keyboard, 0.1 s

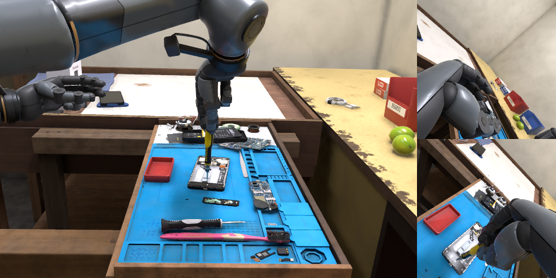R 8 221 659, 2 100 2, -17 -2 99, 4, tips 16 35 123, 24 57 124, 6 54 125, -14 43 56. L -221 193 742, 100 2 -5, -6 5 -100, 43, tips 17 -17 124, 26 -76 125, 6 -76 125, -13 -40 67. Camera 353, 1 36 93, 100 -3 0

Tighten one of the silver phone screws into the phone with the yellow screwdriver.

R> a1 q1 x4
